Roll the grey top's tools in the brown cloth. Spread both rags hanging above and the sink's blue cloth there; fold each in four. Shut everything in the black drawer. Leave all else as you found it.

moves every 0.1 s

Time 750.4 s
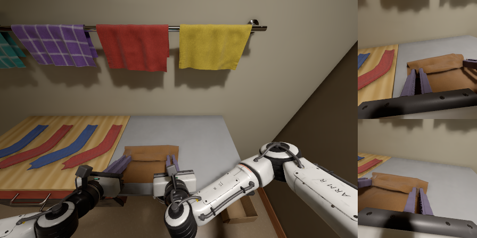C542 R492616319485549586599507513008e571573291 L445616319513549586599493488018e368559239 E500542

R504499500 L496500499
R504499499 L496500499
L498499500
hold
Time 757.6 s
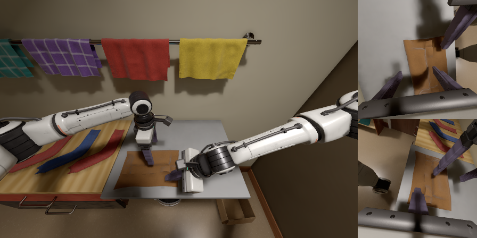C542 R489625300443581514499483598000e594535294 L472618327500600500500500400104e405553291 E500542

R496504499 L503511498
R496505499 L503513498500499501488
R495506499 L502515498
R495507499 L502516498
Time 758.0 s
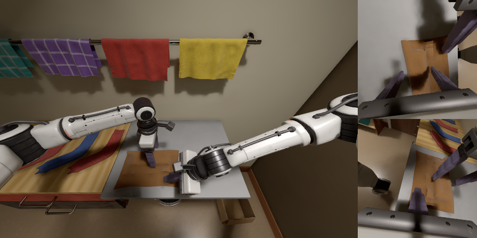C542 R487627300443581514499483599000e593537295 L473624326499600500501500400092e407556291 E500542

R497507500 L501516499
R498507500 L500514499
R499505500 L500511500
R499504500 L500508500500500500497
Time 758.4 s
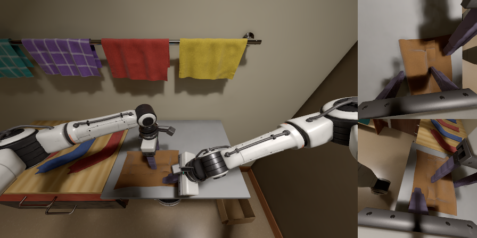C542 R486630299442581514499483598000e592540295 L473630326499600500501500400092e407559291 E500542

L500505500
R501502500
hold
hold
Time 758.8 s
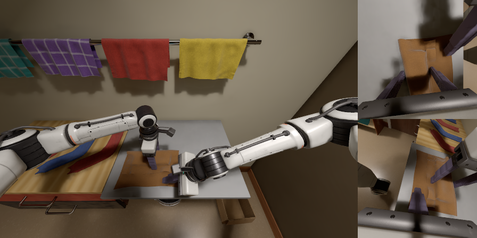C542 R486630300442580514499483598000e592541295 L473631326499600500501500400089e408559291 E500542

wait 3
R501503500
R501504500
R501505500
R501506500
R500500500
hold
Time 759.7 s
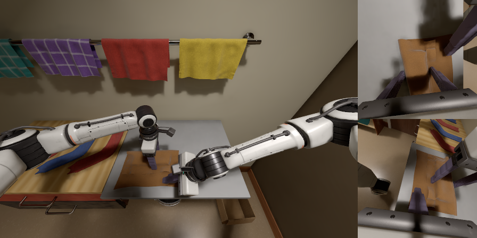C542 R486630300442581514499483598000e592540295 L473631326499600500501500400089e407559290 E500542

hold
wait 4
R501501500 L500500500500500500495
hold
hold
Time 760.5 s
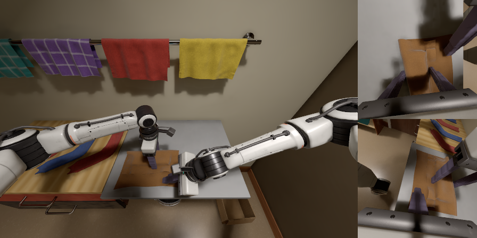C542 R486630300442581514499483598000e592541295 L473630326499600500501500400084e407559291 E500542

R500502500 L500500501500500499495
L500500502
L500500502500500500495
L500501503
